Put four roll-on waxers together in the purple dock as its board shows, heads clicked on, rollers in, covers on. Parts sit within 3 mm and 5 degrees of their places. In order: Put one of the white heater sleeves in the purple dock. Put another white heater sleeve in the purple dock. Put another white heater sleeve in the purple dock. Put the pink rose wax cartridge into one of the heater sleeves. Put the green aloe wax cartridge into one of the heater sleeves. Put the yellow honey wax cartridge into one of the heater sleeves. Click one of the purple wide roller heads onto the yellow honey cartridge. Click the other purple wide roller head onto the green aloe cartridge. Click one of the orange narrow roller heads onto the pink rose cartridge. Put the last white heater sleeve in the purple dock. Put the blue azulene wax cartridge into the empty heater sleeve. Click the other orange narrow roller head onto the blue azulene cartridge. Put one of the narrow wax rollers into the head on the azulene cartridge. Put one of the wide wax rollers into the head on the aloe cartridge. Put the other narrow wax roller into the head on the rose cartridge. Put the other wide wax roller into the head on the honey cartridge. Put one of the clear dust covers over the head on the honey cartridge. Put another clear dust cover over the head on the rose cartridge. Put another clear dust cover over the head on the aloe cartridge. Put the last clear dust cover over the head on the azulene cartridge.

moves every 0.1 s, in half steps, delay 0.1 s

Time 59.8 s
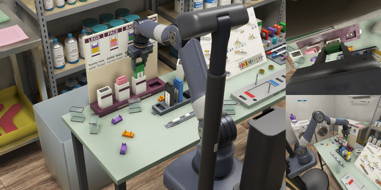C536 R492771674490598514582500557047e537685596

R502544498
R502526500
R502510500
hold
hold
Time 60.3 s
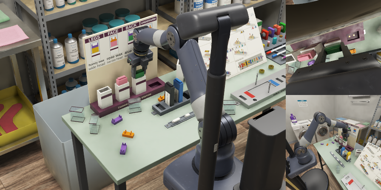C536 R492780674490598515582500557047e535688599

R502500498500500500514
hold
hold
hold
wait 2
R502482498
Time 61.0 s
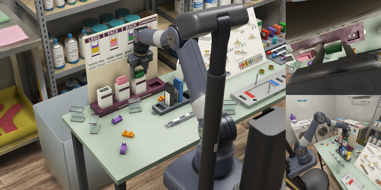C536 R492780674490598515582499557061e535688599

R502466500500502500509
R508450499500508500500
R514446498500518500500
R528458499500526500500
R542474499500532500500
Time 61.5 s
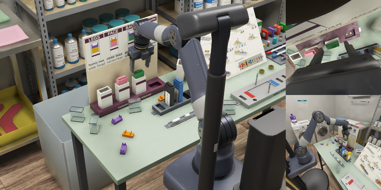C536 R494770674492598515587499549070e537685596

R552486500500536500500
R554490500500538500500
R558496499500536500500
R560496499500536500500
R562498499500536500500
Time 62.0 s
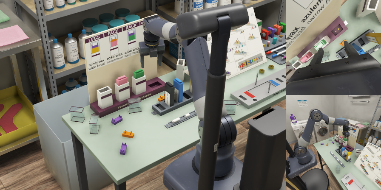C536 R509767674497598517598500518070e542681593

R562498499500536500500
R562498499500536500500
R562500499500536500500
R562500499500536500500
R562500499500534500500
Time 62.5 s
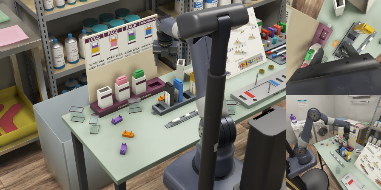C536 R526767675503598517599500483070e549678591

R562500499500536500500
R562500497500536500500
R562500497500536498500
R562500499500536498500
R558502497500536500500
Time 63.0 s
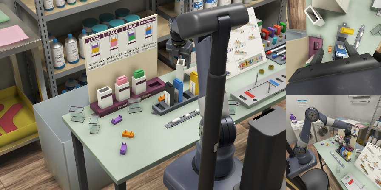C536 R542767674509598515587500450070e554677590

R556504498500536500500
R552508498500534500500
R548512499500534500500
R538514498500530500500
R526516497500524500500
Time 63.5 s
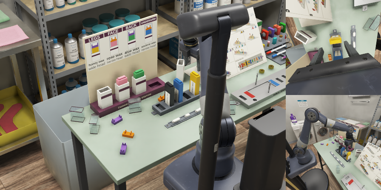C536 R557770674513599511566500425070e559677592

R514516498502516500500
R506516499502508498500
R502510498500504498500
R500506498
hold
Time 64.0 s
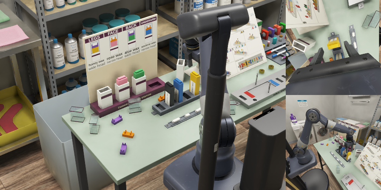C536 R559774674515598510557500418070e559678594

hold
hold
R500512500
R500526500
R502536498
R502538498500500500483
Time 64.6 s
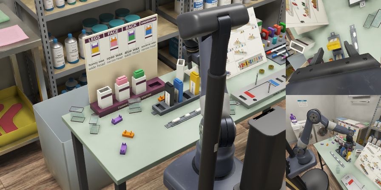C536 R559778674515598510557500418070e559679595

R502532500
R500522498
R500512498
hold
hold
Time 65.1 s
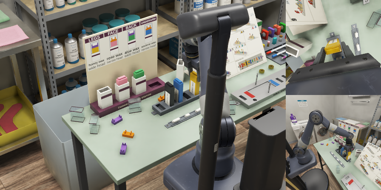C536 R559784674515598510557500418053e559681598

R502498498500500502486
hold
R500498498500500500500
hold
hold
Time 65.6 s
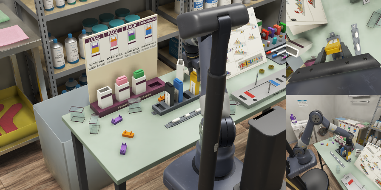C536 R559784674514599510557500418047e559681598

hold
R502482500
R502462500500498500500
R500438498502490500500
R498418498502482500500
R492402497502472500500
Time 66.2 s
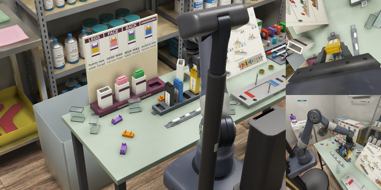C536 R559777674514598511560500420047e559679595

R479400496502466500500
R461410490504462500500
R442428484504462500500
R421446479504462500500
R407462474504464500500
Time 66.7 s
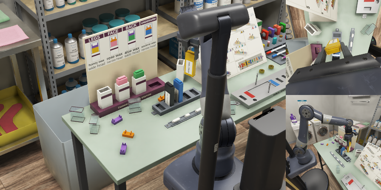C536 R551753672510598518582502443047e559672583

R398474471502466500500
R396480472502466502500
R392482472502466502500
R392482470502466502500
R396484470502466502500
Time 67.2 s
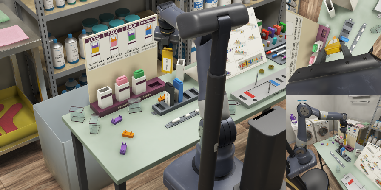C536 R523745665503597523596503473047e552670576

R394484468502466504500
R394484470502466504500
R394484470502466502500
R394484470502466502500
R394484470502466504500
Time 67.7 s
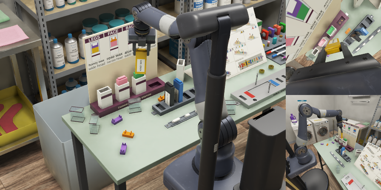C536 R494741657495597524600504505047e544671574

R394486470502466504500
R398494469502464504500
R408510472502462504500
R423528477503464506500
R450544484502468504500
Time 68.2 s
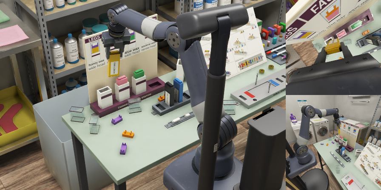C536 R465740649484596523592506538047e533675576

R473552489500472504500
R489542495500482502500
R498528498500492502500
R502514500
R504508500
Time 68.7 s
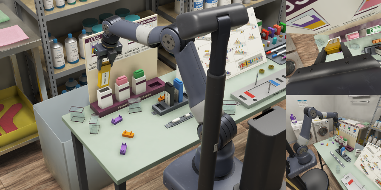C536 R456751646477595520582508557047e530677578

R504502500500500500500
hold
hold
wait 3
R504496500
hold
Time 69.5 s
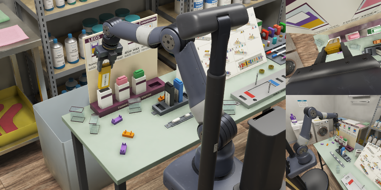C536 R457752646477595520582508557047e530678578

hold
hold
R502510500
R502518500502500498500
R502516500
R504510498
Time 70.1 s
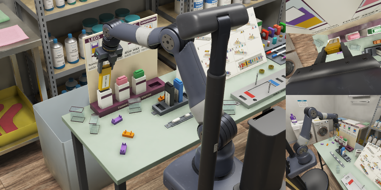C536 R457755646478595520582507557047e529678578

R506504499
R506500499498500496500
R498502502495500491500
R491508505494500485500
R487514506494500483500
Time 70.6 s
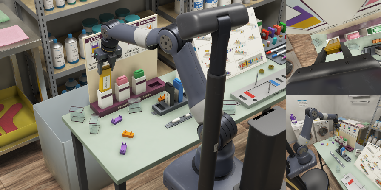C536 R457756647483597518582504557047e527679580

R488516503494500487500
R494524501
R500534500500500498500
R502546500
R502558500
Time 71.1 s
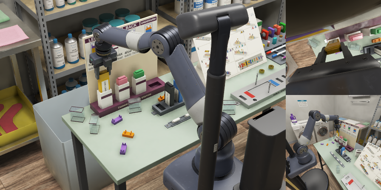C536 R454764648491598515582499557047e521685584

R502562500
R502558500
R504544500
R504526500
R504510498
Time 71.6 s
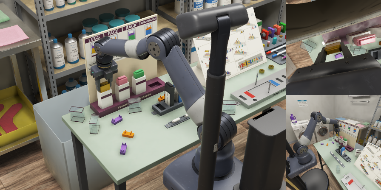C536 R454779648491598515582499557047e518689587

hold
R502498500
hold
R502498500500500500514
hold
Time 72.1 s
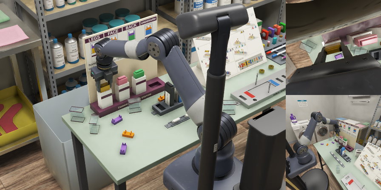C536 R454780648491598515582499557047e517690587

hold
hold
hold
hold
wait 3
R502482500
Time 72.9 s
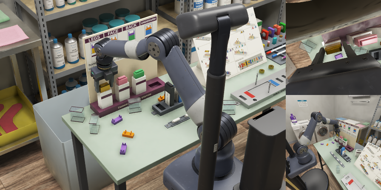C536 R454780648491598515582499557061e517690587

R504466498
R504458496500498500500
R507458491500496500509
R518468468500488500500
R533480440500478500500
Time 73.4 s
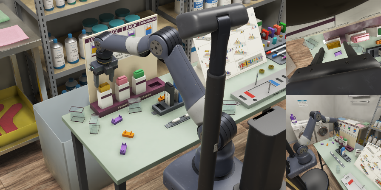C536 R455771646491598515581499559069e519687585

R539498417500472500500
R537514403498468500500
R535530399498468500500
R533536402500468500500
R531540400500468500500
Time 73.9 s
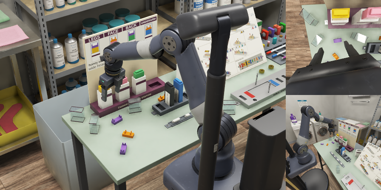C536 R464775622487598511561499579070e529676573

R529540402498468500500
R529542404498470500500
R531542404500470500500
R531544402500468500500
R530546406498468500500
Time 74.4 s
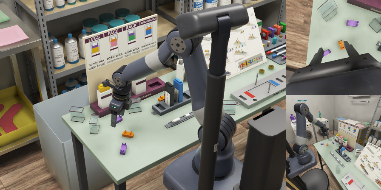C536 R472787595484598507535499594070e534671562

R525548421498470500500
R520546441498476500500
R512538466498484500500
R507528487500492500500
R502516498500496500500
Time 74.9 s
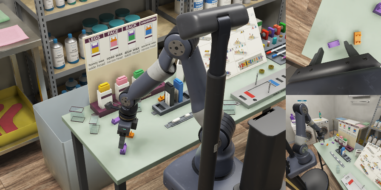C536 R477799579483598503513500599070e531671559

R500506500
R502502500
hold
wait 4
R500500502
hold
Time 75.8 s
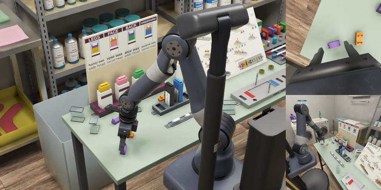C536 R477800579483598503512500599070e529672559

hold
hold
R502510500
R502522500
R502530500
